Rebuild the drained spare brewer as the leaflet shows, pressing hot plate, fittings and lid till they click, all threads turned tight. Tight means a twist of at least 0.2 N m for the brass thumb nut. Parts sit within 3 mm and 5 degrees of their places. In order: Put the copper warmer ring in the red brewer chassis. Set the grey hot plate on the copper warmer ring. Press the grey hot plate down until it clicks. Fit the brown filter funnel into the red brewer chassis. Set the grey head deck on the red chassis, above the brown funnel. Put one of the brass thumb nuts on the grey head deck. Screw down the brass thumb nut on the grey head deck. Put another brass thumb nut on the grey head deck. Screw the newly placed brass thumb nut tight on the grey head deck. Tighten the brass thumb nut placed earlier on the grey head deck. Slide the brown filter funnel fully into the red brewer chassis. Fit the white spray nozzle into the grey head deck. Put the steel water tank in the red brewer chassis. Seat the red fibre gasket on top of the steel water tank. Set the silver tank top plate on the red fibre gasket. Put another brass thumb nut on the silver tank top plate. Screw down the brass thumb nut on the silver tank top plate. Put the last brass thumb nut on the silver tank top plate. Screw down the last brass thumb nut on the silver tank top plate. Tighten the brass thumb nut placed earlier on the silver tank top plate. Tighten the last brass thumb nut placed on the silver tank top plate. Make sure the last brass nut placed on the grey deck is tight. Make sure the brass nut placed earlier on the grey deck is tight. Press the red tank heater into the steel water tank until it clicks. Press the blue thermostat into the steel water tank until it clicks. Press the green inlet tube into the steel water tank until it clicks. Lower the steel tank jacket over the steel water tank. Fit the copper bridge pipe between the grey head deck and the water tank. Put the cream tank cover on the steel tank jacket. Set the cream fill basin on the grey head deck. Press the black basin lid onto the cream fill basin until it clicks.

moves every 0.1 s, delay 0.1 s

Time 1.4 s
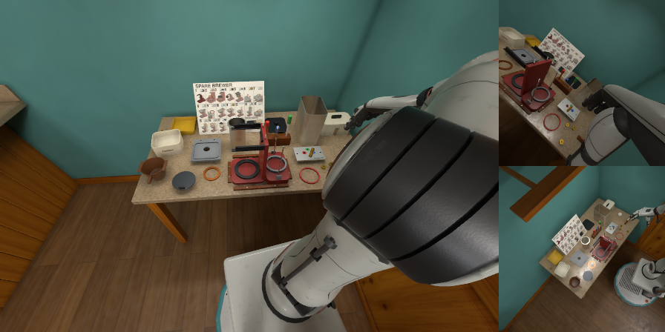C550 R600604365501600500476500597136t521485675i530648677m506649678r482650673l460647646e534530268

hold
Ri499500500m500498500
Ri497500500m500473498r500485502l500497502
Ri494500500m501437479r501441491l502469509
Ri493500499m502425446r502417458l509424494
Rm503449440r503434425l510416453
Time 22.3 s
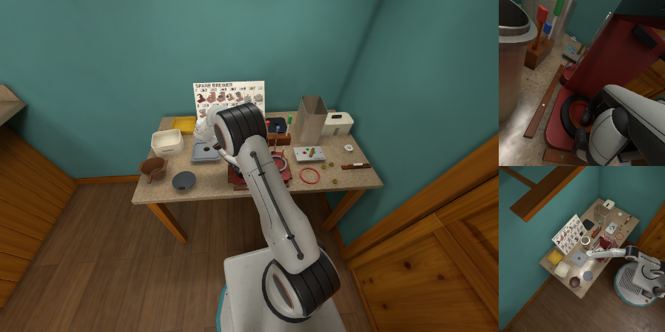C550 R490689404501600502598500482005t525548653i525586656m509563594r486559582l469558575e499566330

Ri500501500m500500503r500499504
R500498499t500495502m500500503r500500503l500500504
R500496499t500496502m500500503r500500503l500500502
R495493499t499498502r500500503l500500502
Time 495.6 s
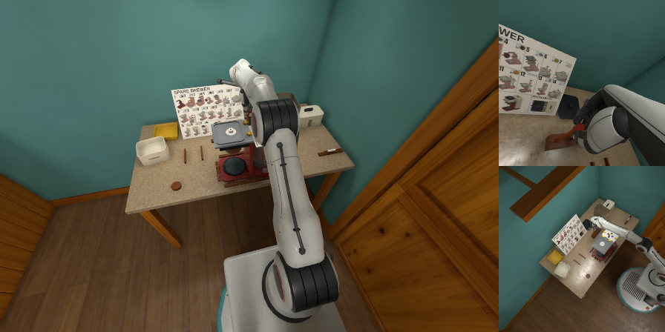C550 R501644472500600500531500595010t522551677i534582678m509582679r486561580l469559572e519567338

R507448485500510500500
R507447484500511500500
R507447483499511500500
R507448483499512499500
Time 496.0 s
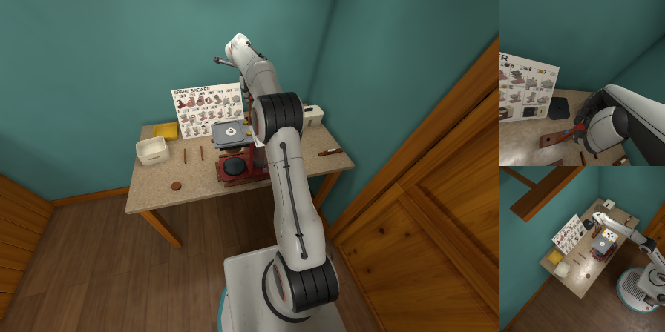C550 R503624467499600501542500591010t522551677i534582678m508582678r485561579l469559572e519561333

R507448483499512499500
R507452482499512499500
R508457481498512500500
R509468479498514500500
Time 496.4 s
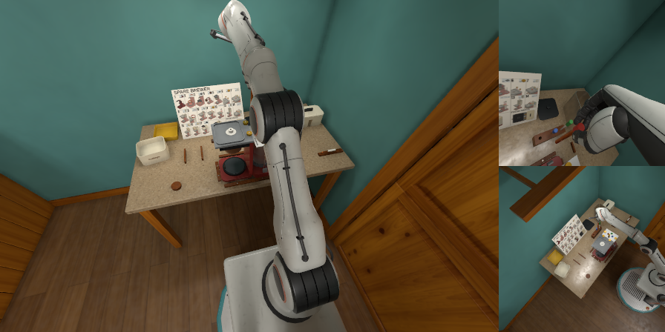C550 R506600459500600501560499580009t522551677i534582678m508582678r485561579l469559572e518559331

R511479477499516499500
R511493474499517499500
R511502472499518499500
R512510471498519499500
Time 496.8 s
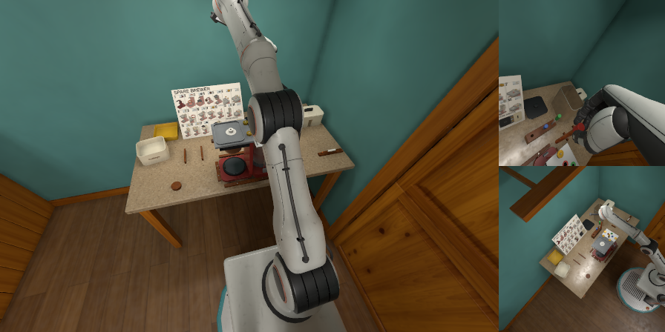C550 R510590450499600501576500564009t522551676i534582678m508582678r485561579l469559572e517557329

R513514471498519499500t501524491m500487494
R512517473499518499500
R511517474499518499500
R510518477498515500500
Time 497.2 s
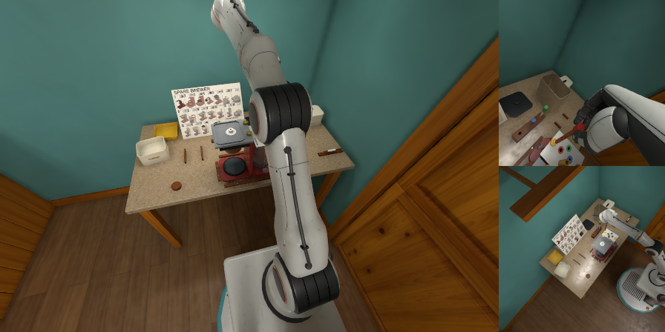C550 R515595439499600501591500541010t522551676i534582678m508582678r485561579l469559572e518551322

R508517482498512500500
R506515488499508499500
R503511493499504499500
R502505496
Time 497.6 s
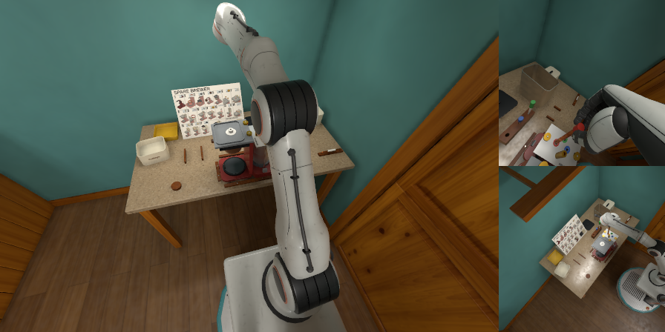C550 R518603431499600501597501524010t522551676i534582678m509582678r485561579l469559572e519548320

R501501498
hold
hold
hold
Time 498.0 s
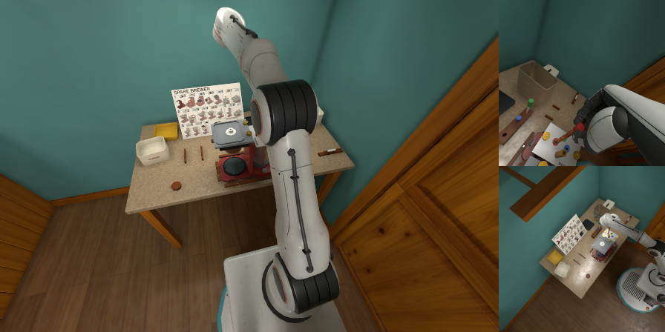C550 R518604431500600500597500523010t522551676i534582678m509582678r485561579l469559572e519548320

R500500499500500499500
R499502499500500498500
R498503499500500497500
R498504498
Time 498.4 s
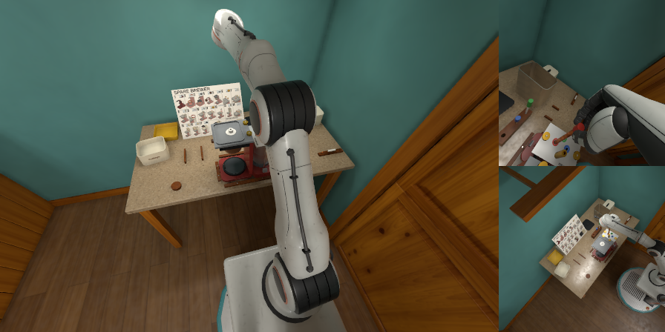C550 R518605431502600500597498523010t522551676i534582678m509582678r485561579l469559572e518549320

R500504498500500499500
R501503499t500524492i498487495
R501503499
R501504499
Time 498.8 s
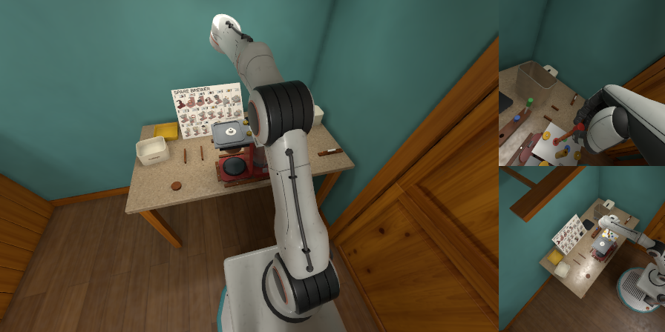C550 R518607431503600500597497523009t521551676i534582678m509582678r485561579l469559572e517549320

R501504499
R501504499
R501503499
R501502499
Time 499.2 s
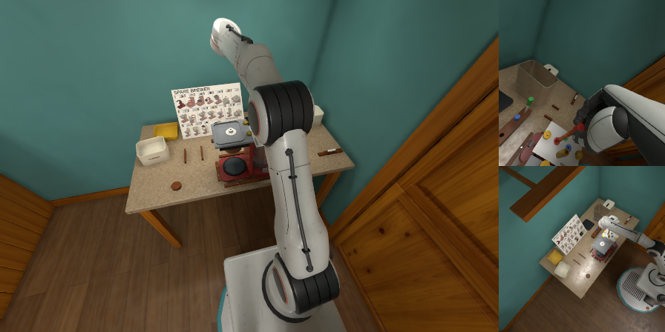C550 R518609431503600500597497523009t521551677i534581678m509582678r485561579l469559572e517549320

hold
hold
hold
hold
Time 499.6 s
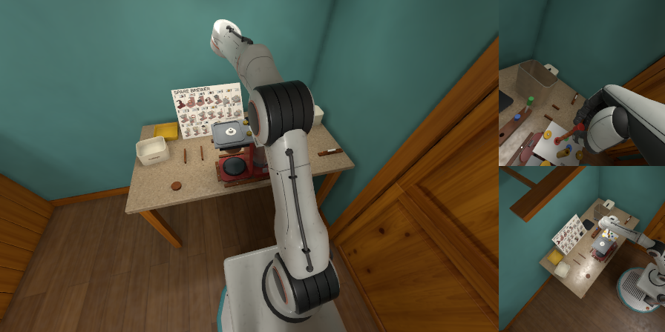C550 R518610431503600500597497523009t521551677i534581678m509582678r485561579l469559572e517549320

R501505498
R501512498
R501522499
R501530499
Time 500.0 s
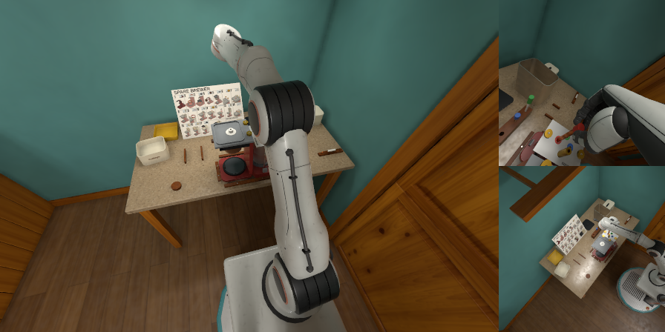C550 R518614431503600500597497523009t521551677i534581678m509582678r485561579l469559572e518549320

R501536498
R501536498
R501535498
R501533498
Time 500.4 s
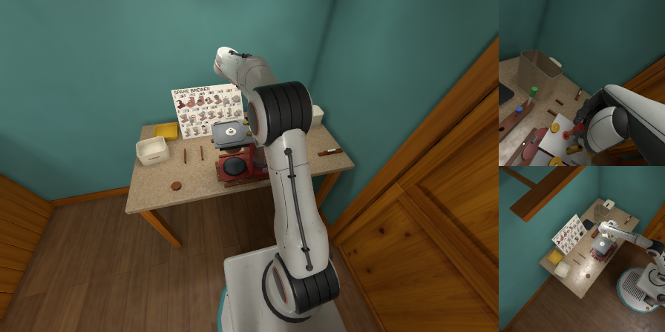C550 R518630430503600500597497523009t521551677i534581678m509582679r485561579l469559572e517550321

R501525498
R501515498
R501506498
R501501498500500499500
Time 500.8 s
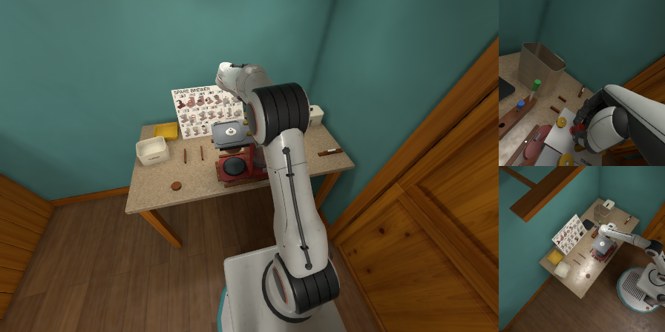C550 R518640430503600500597497523009t521551677i534581678m509582679r485561579l469559572e517551322

hold
hold
R501499499t503529489i497486494m499484492
R501502499t504536485i496482493m499481491
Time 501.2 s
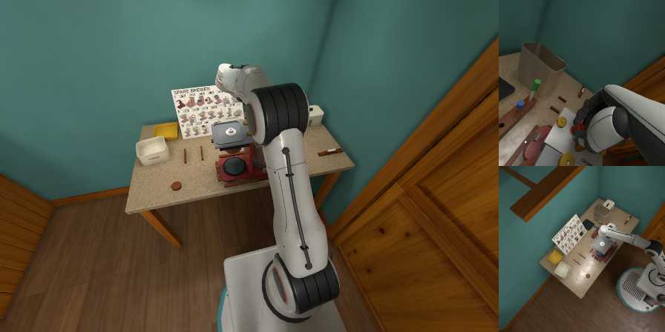C550 R518640430504600500597496523009t521551677i534581677m509582679r485561579l469559572e516551323

R501504498t504538484m499480490
R501505498
R501505498i495482492
R501507498
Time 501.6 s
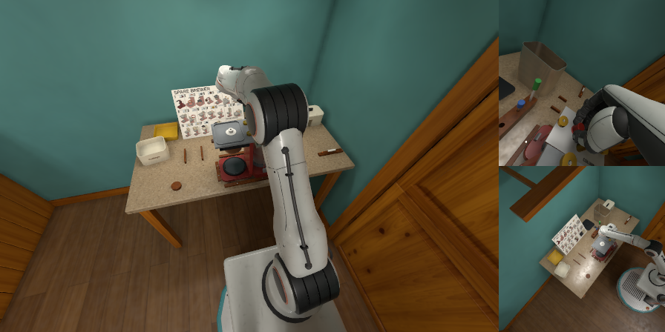C550 R518642431504600501597496523008t521552676i535581678m509582678r485561579l469559572e516552323

R501509498
R501509498
R501510497t505539483i496483493
R502510497
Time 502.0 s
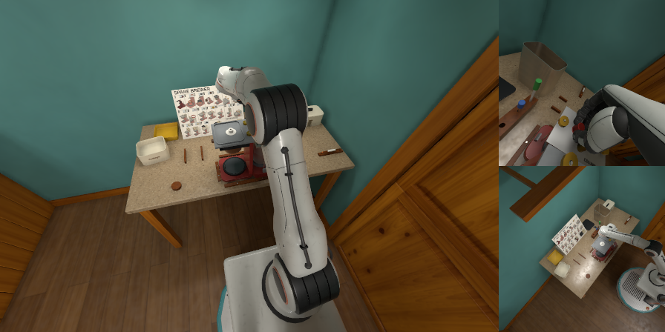C550 R518642431504600501597496523008t521552676i534581677m509582678r485561579l469559572e516552324

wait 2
R502507497t502520493i498491497m499490495
R502504497t500499500i500499500m500499500
R502500497i500501500m500501500
R502494497t500499500i500502500m500501500
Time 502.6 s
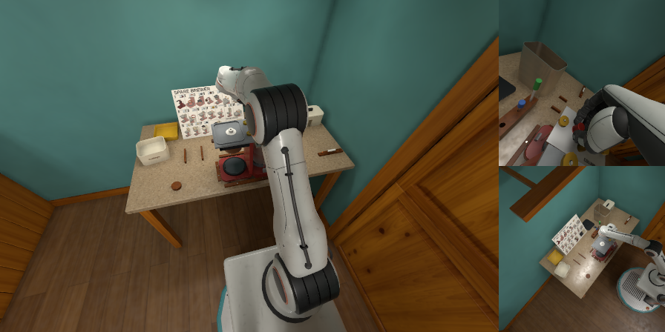C550 R518642431504600501597496523010t521551676i534582678m509582678r485561579l469559572e516552324

R501484498t500499500i499502500m500502500
R501472499t500499500i499501500m500503500
R500463499t500493500i500507500m500508500r500500504l501498504
R500463499i500506500r500498505l500498504
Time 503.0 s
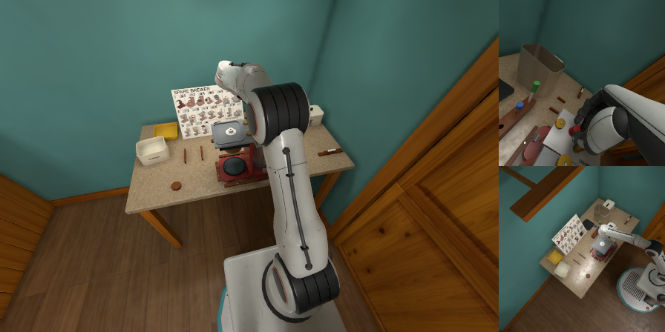C550 R518636430504600500597496523015t521548677i533585678m509585678r485561579l469559572e517551322

R501469500r500497509l501498508
R501477500t500499500r500498507l501498506
R501489500r500500505l500500504
Rr500500503l500500502
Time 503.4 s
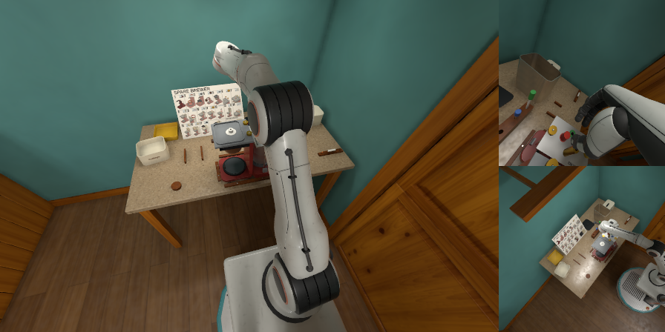C550 R518623430504600500597496523028t521542677i533591678m509591678r486558589l469556580e517549320

R501500499r500500503l501500502
Rl501500502
Rr500499502l501500502
B504496500
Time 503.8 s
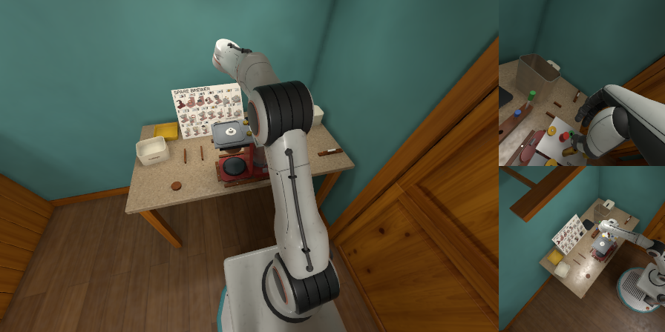C550 R518622430504600500597496523028t521542677i533591678m509591678r486558593l469556583e517549320

B512489500
B522480499
B530473499
B536467499
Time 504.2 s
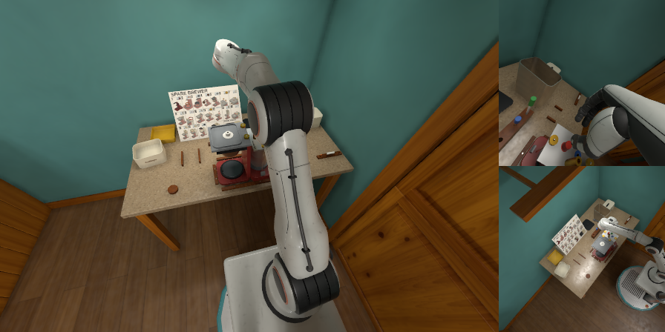C550 R518622431505600501597495523028t521542677i533591678m509591678r486557594l470556584e516549319

B541462499
B545458498
B547456498
B548455498
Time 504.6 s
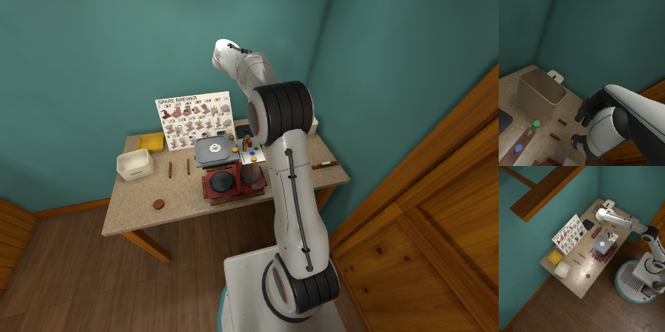C550 R518622431504600500597496523028t521542677i533591678m509591678r486557594l470556584e516549317

B547456499
B545459499
B541463499
B535468499
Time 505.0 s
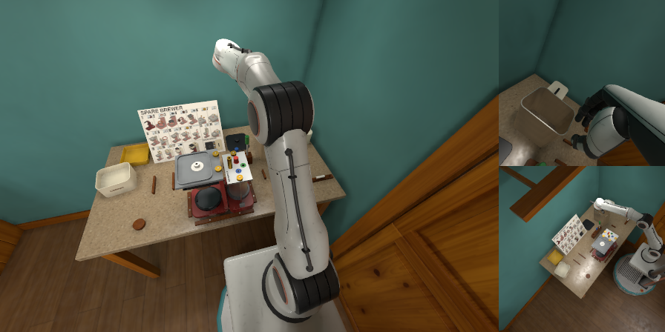C550 R518622430504600500597496523028t521542677i533591678m509591678r486557594l470556584e516549317

B528473499
B520481499
B512489499
hold
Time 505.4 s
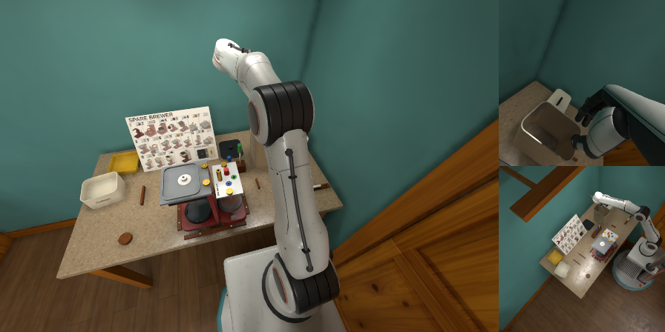C550 R518622430504600500597496523028t521542677i533591678m509591678r486557594l470556584e516549319

hold
hold
hold
hold
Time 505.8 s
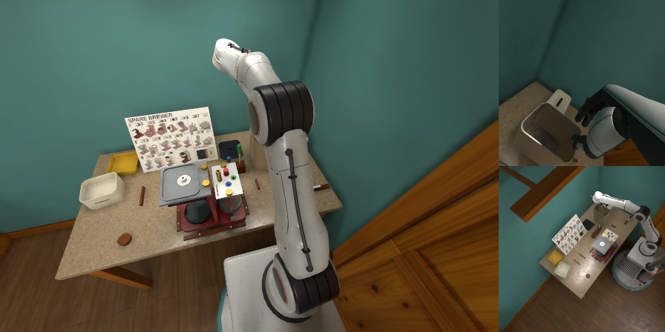C550 R518622430504600500597496523028t521542677i533591678m509591678r486557594l470556584e517549320

hold
hold
R499499498500498500500t500497500i500503500m500503500
R496499497500495500500
R492499494500491500500
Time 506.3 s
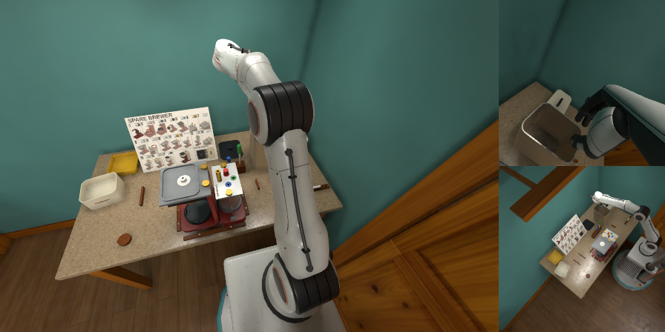C550 R518622430504600500597496524030t521541677i533592678m509592678r486557594l470556584e517549320

R489500492500488501500
R486499491500484501500
R485499490500482500500
R484498489501482500500
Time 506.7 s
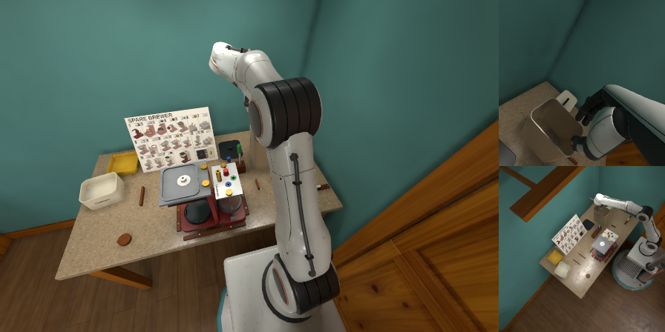C550 R514622428504600500593496538034t521539677i533594678m509594678r486557594l470556584e518544313

R484499489501481501500
R484499490500481501500
R484499490500481501500
R483498490500481501500
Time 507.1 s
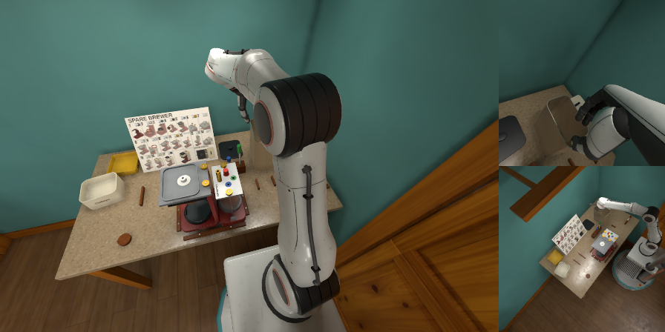C550 R506622424504600501576496565034t521539677i533594678m509594678r486557594l470556584e520539304

R484498489500482501500
R484499490500482502500
R484499490500481502500
R485498490500481501500
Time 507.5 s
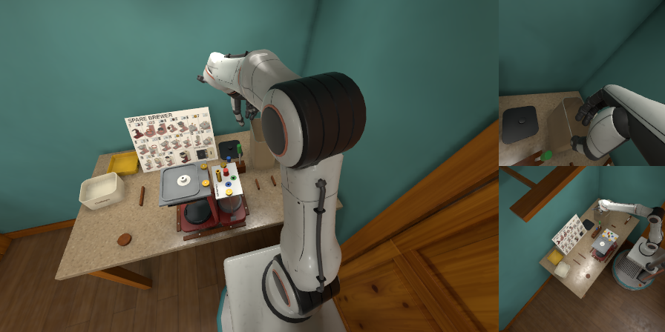C550 R498622420503600502554497584034t521539677i533594678m509594678r486557594l470556584e523535296

R485498490500481501500
R485500490500481501500
R486502491500482502500
R488505492500482502500
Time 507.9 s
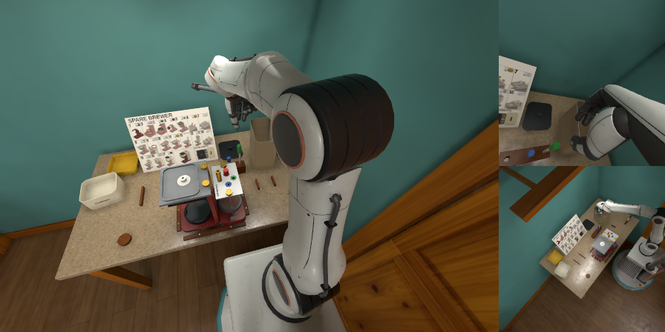C550 R491622416503600502527497596034t521539677i533594678m509594678r486557594l470556584e525533290

R491508493500481501500
R493513495500481501500
R494516496500481501500
R496517496499482501500
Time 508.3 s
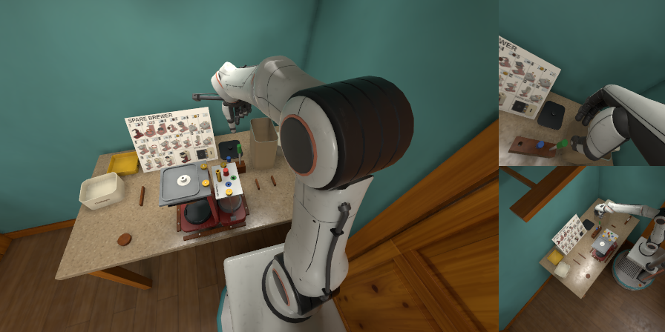C550 R486626413502600503499497600034t521539677i533594678m509594678r486557594l470556584e527532287

R496518496499481502500
R496518497500481502500
R496518497500481501500
R496517497500482501500
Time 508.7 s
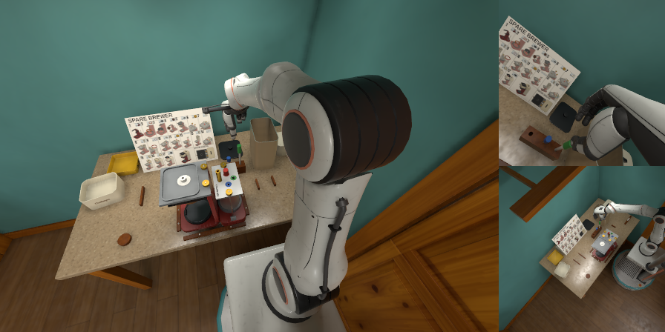C550 R483634412501600502471498596034t521539677i533594678m509594678r486557594l470556584e528533289

R496517496500482501500
R496517497500482502500
R495518497499482502500
R495518497499481501500
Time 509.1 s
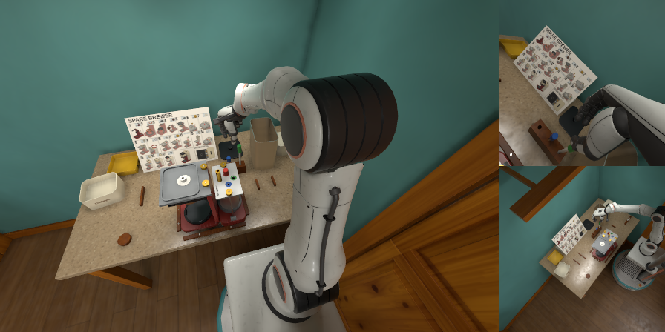C550 R481642410501600503446498584034t521539677i533594678m509594678r486557594l470556584e528534294

R495518496499481501500
R495518496500482502500
R495520497500483502500
R497521497499486501500
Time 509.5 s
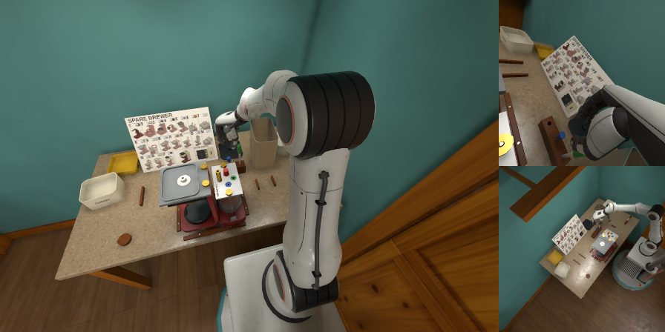C550 R478650409500600502424499565034t521539677i533594678m509594678r486557594l470556584e527537302

R497521498499489501500
R499517498500493501500
R500513498
R501506498
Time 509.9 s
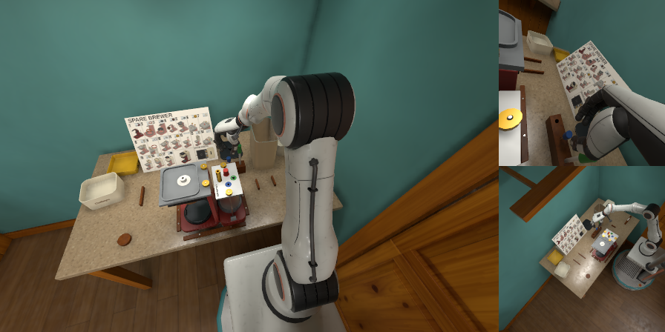C550 R477659408499600501414499551034t521539677i533594678m509594678r486557594l470556584e526541309

R501502499
hold
hold
R500505498
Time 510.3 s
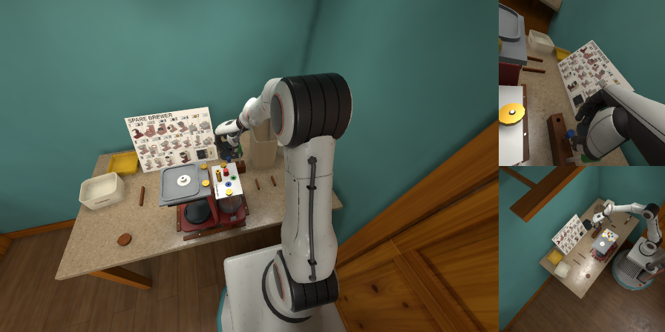C550 R477661408499600501414498551034t521539677i533594678m509594678r486557594l470556584e526541311

R500512498
R501519498
R501520498501499500500
R501518498
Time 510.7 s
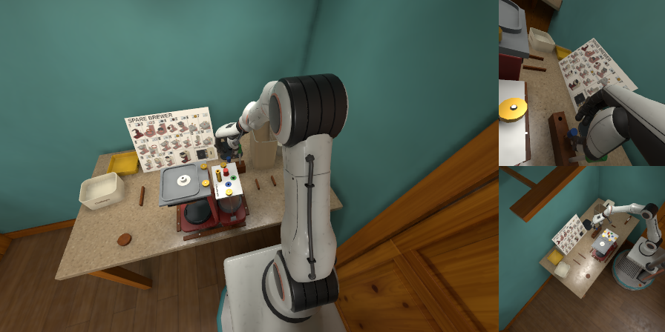C550 R477666408499600501414498551034t521539677i533594678m509594678r486557594l470556584e526543313

R501513499
R501508499
R501505499
R501502499
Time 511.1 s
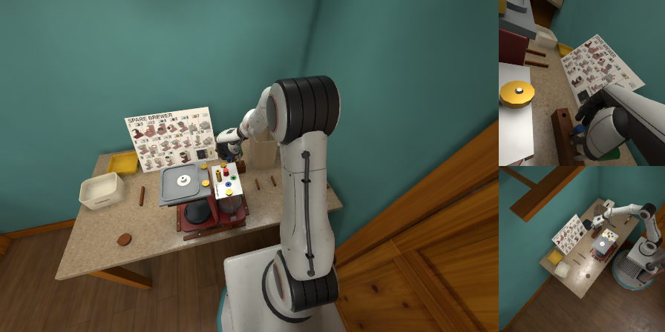C550 R477673408499600502414498550034t521539677i533594678m509594678r486557594l470556584e525545316

hold
hold
Rt500504500i500497500m500496500
Rt500507500i500495500m500494500
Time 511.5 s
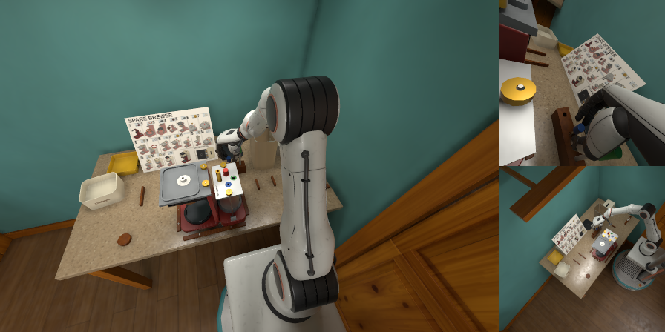C550 R477674408499600502414498550034t521539677i533594678m509594678r486557594l470556584e525545316

Ri500495500m500494500
Rt500505500i500495500m500494500
Rt500505500i500495500m500494500
Rt500505500i500495500m500494500
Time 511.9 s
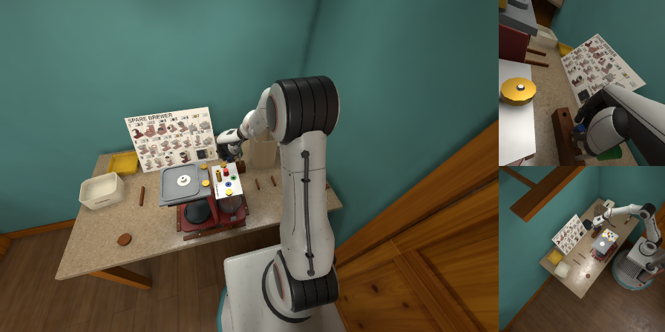C550 R477674408499600502414498550019t521547677i533587678m509586679r486557594l470556584e525545316

Rt500505500i500495500m500494500
Rt500500499i500495500m500499499
Rt500500499i500494499
Rt500507498i500498499m500495498
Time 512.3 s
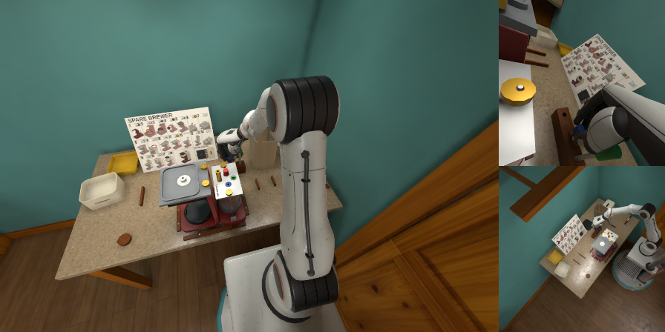C550 R477673408499600502414498550014t521548677i534582678m509584679r486557594l470556584e525545316

Rt501517496i499496498m500490497r500501497l500500497
Rt502522494i498493498m500488496r500500496l501500496
Rt502520494i498492497r500500496l501501496
Rm499488495r500500496l501501496
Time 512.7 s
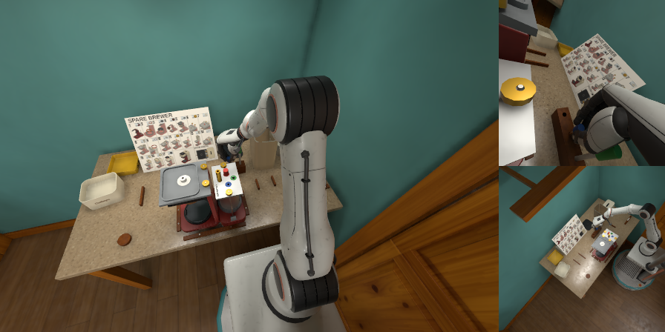C550 R477674408499600502414498550010t522551677i533581678m509583679r486557590l470556581e525545316

Rt501518494r500500496
Rr500501496l500501497
Rr500501496l500501497
hold
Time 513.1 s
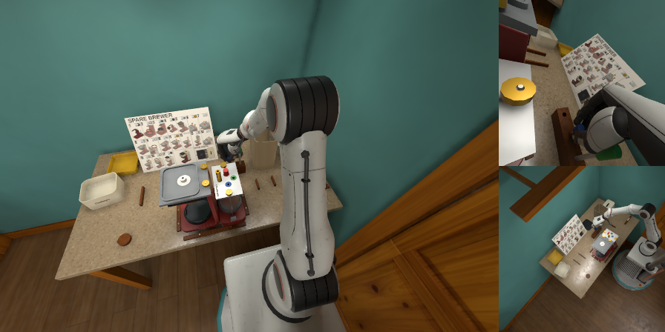C550 R477674408499600502414498550010t522550677i533581678m509582679r486558585l470558577e525545316

R500496499t500518494r500501496l500501497
R500492499
R501483499
R501475499r499502498l500501498
